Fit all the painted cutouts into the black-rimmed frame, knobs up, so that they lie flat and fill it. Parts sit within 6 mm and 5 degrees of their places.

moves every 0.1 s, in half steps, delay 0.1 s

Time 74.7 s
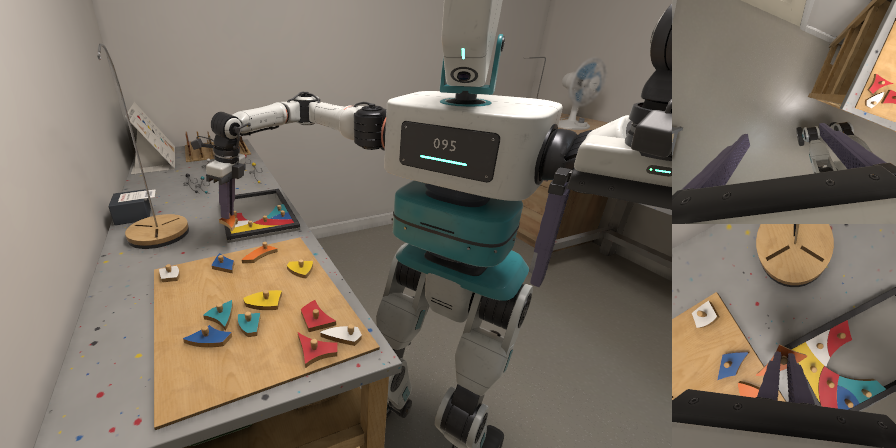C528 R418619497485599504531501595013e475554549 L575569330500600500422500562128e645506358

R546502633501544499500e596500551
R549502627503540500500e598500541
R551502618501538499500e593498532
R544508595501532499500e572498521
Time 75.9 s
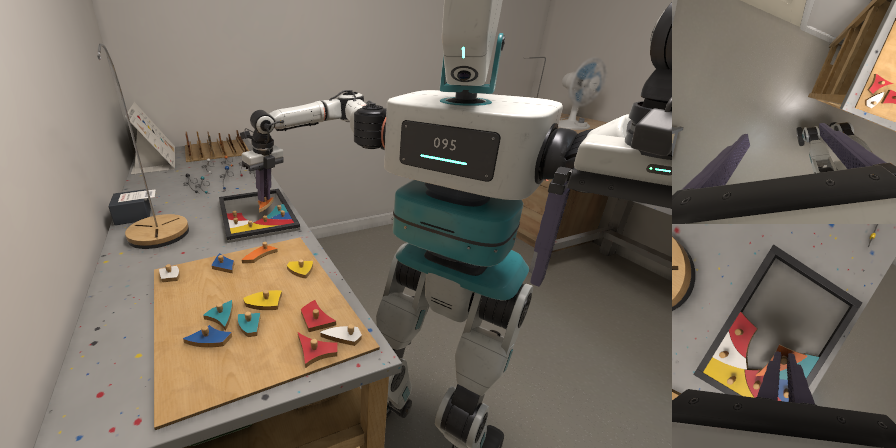C528 R435626539490599510572500570013e511555563 L575569330500600500422500562128e645506358

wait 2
R499508501
R499514501501498499500
R499520501
R500522500
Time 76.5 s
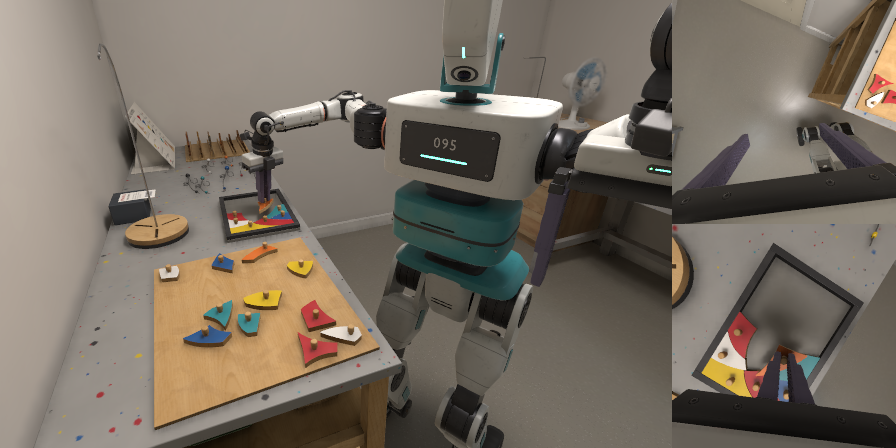C528 R435628539490599510571500570013e510555563 L575569330500600500422500562128e645506358

R500522500
R500520500
R500518500
R501514499
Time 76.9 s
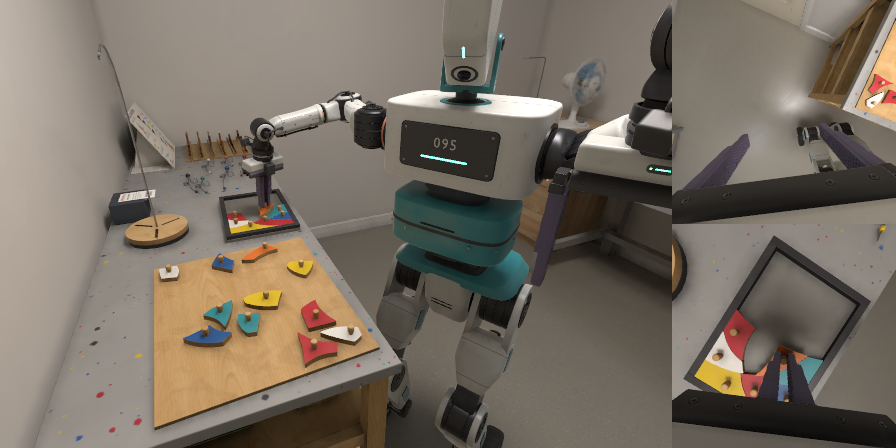C528 R435633539490599511571499570013e510555563 L575569330500600500422500562128e645506358

R504510499
R506506497
hold
R504502499
